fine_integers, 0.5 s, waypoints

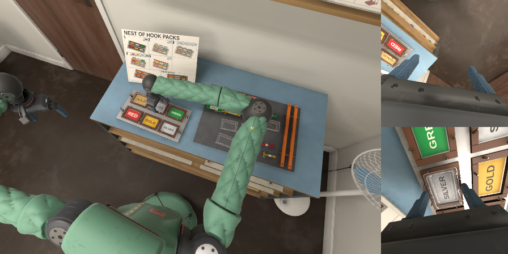R 704 112 37, 0 0 -100, -98 22 0, 74. L 445 470 291, 0 0 -100, -34 94 0, 110. Base. Camera 214 -148 1000, 37 5 -93, 17 -99 2
70351,11201,3675,19659,-24490,51,7425,44488,47021,29085,-5373,30939,-26,11000,0,0,0

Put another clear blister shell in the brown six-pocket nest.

69896,7412,9218,19909,-24348,-6,7425,44494,47056,29065,-5373,30939,-27,11000,1,2,-2
